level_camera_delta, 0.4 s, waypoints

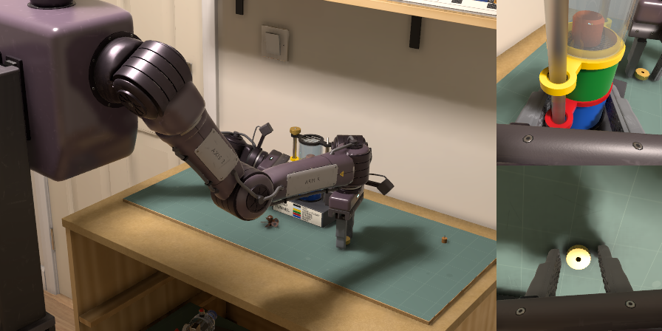R 215 884 1613, 0 100 0, -39 0 -92, 40. L 144 831 1768, 89 31 -32, -34 0 -94, 54. Base. Camera 910, 0 40 92, 100 0 0

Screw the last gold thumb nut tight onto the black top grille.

R500499502500500500475 L500501500500500500490 B500500500
